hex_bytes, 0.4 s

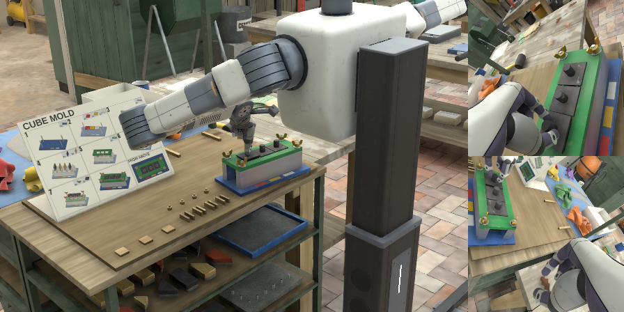R 285 659 1898, 0 100 0, -99 0 11, 11, tips 15 29 125, 15 66 126, 7 44 74, -10 40 66, -21 39 60. L 14 740 1685, -3 100 4, -17 4 -98, 5, tips 17 -32 124, 16 -59 126, 7 -45 63, -10 -43 56, -22 -42 51. Base. Camera 861, -2 41 91, 100 4 0

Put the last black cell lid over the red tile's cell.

800800800800800800E25800800800800800800800800800800800800800800800805802839800800800F3B7F688A8267E577382F800800800800800800800800800800800800
